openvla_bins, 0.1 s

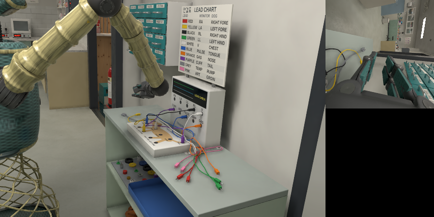R -133 -88 1569, -51 5 86, 13 -98 14, 27. Base. Camera 1328, 4 -96 -29

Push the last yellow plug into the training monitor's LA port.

127 126 136 126 137 146 61 128 128 128
